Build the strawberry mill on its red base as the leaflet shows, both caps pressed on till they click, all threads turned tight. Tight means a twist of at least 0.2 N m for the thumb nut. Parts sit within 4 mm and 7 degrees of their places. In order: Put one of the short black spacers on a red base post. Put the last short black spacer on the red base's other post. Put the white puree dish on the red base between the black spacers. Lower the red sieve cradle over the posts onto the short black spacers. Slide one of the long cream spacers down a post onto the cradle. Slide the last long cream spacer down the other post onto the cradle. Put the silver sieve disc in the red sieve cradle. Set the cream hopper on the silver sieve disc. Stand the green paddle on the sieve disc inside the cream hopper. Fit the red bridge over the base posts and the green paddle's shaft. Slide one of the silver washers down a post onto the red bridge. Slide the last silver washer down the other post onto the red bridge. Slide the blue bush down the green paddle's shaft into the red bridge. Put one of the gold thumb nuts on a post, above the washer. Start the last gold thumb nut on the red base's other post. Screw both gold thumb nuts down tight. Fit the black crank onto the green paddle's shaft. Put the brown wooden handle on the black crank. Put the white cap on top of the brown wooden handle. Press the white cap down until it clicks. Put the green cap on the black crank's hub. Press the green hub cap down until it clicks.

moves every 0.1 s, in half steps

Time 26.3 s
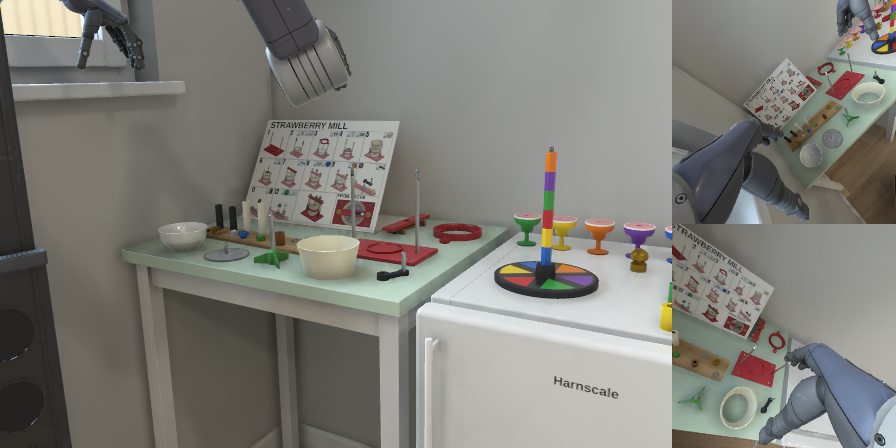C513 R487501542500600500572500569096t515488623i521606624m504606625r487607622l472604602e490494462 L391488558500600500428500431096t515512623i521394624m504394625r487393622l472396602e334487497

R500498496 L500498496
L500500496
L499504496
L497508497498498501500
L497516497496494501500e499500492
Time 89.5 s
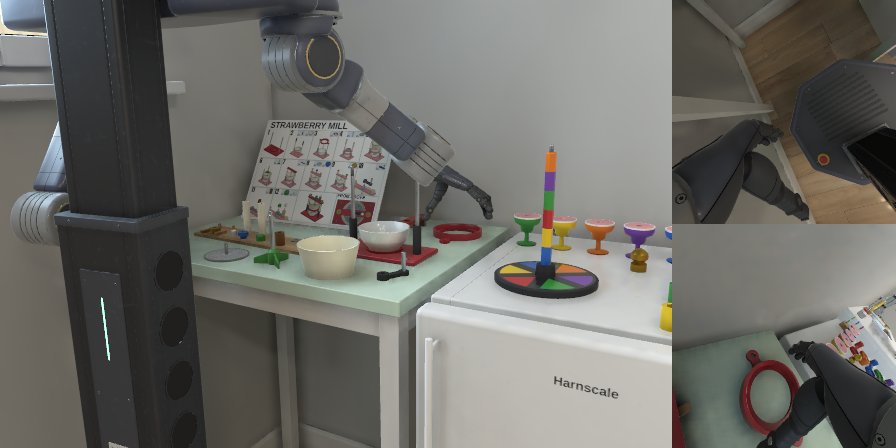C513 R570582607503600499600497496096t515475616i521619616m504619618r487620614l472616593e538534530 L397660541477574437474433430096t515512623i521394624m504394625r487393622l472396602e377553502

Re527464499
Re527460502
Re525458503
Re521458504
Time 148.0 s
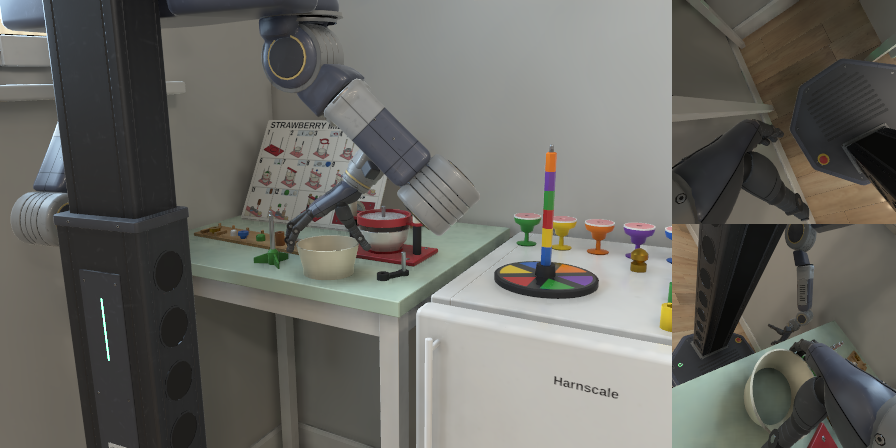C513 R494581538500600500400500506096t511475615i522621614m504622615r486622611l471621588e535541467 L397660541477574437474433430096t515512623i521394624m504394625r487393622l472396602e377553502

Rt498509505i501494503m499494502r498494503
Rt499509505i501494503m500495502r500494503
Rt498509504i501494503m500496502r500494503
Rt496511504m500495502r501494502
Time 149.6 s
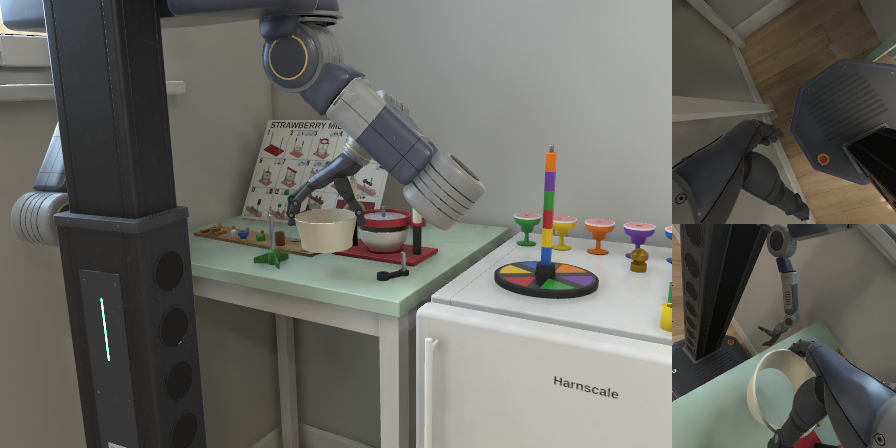C513 R494567539500600500401500514096t502482618i524618615m503617617r485613615l471621589e537540469 L397660541477574437474433430096t515512623i521394624m504394625r487393622l472396602e377553502

R507410507500534500500
R510418513500536500500
R515428519500534500500
R521436524500534500500e534466517
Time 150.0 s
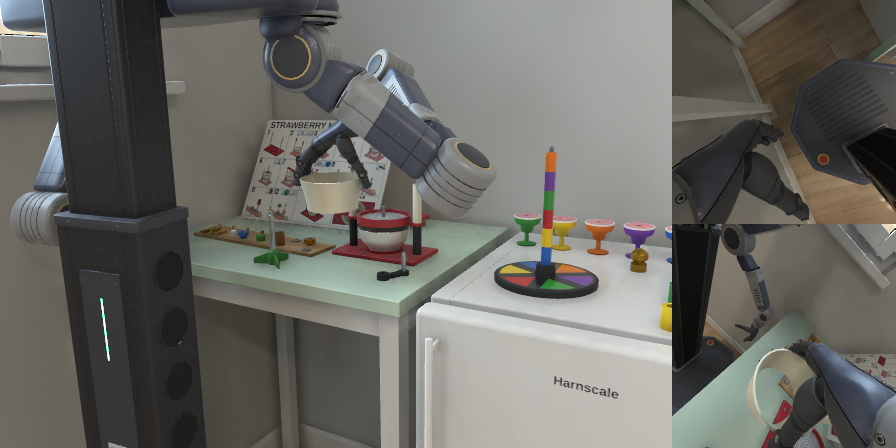C513 R497547542500600500409500542096t502482618i524618615m503617617r485613615l471621589e542536472 L397660541477574437474433430096t515512623i521394624m504394625r487393622l472396602e377553502

R527446530499536501500
R528456534500536500500
R532468538500536500500
R538476541500534500500
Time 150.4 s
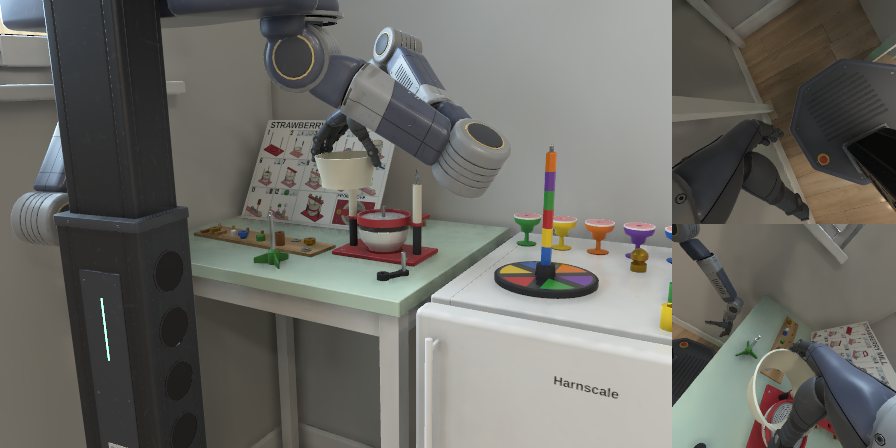C513 R504538550500600500425500566096t502482618i524618615m503617617r485613615l471621589e548529476 L397660541477574437474433430096t515512623i521394624m504394625r487393622l472396602e377553502

R541482544500534500500
R541490547500534497500
R539496546500536497500e513484510
R538502541500536500500e507490504
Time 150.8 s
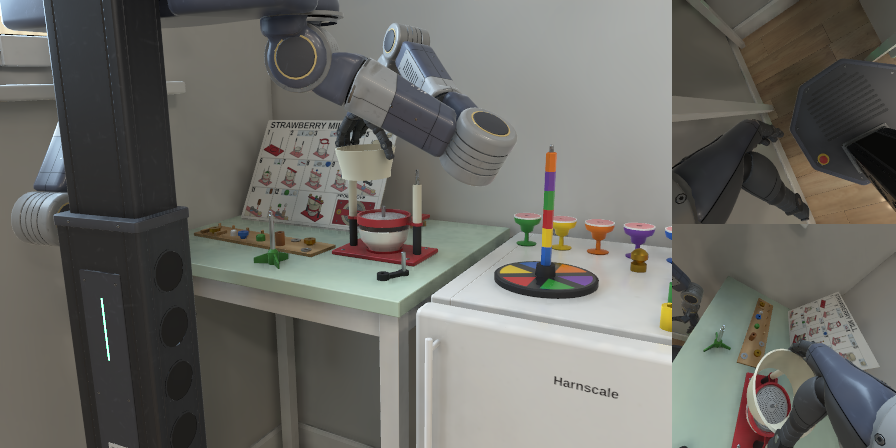C513 R514537561500600499445501584096t502482618i524618615m503617617r485613615l471621589e552526479 L397660541476574437474433430096t515512623i521394624m504394625r487393622l472396602e377553502

R536512537501534499500e501500501
R531522534501534499500e497508500
R524534527501534499500
R515546519501530499500
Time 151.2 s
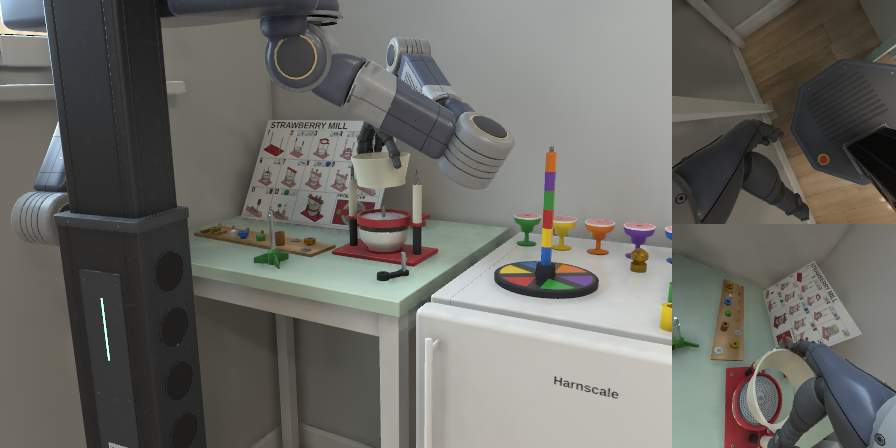C513 R521543568500600499469501595096t502482618i524618615m503617617r485613615l471621589e551527479 L397660541477574437474433430096t515512623i521394624m504394625r487393622l472396602e377553502

R507548510501524499500
R500544503501518499500
R499532499500510500500
R499520499
